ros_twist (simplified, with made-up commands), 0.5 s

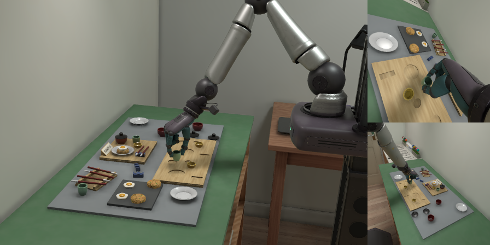R 523 101 72, 0 0 -100, 77 64 0, 14, tips 15 27 125, 15 66 126, 6 45 63, -10 43 56, -22 42 51. Base. Camera 211 1467 689, 20 -92 -34, -98 -22 3

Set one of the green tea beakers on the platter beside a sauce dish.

twist: {linear: {x: -0.036, y: -0.055, z: -0.028}, angular: {x: 0.00, y: 0.00, z: 0.00}}
gripper: {position: 0.000}
thumb: {thumb_x: 0.000, thumb_y: 0.000, thumb_z: 0.000}
index: {index_x: 0.000, index_y: 0.000, index_z: 0.000}
middle: {middle_x: 0.000, middle_y: 0.000, middle_z: 0.000}
ring: {ring_x: 0.000, ring_y: 0.000, ring_z: 0.000}
little: {little_x: 0.000, little_y: 0.000, little_z: 0.000}
cmd_vel: {linear: {x: 0.000, y: 0.000}, angular: {z: 0.000}}
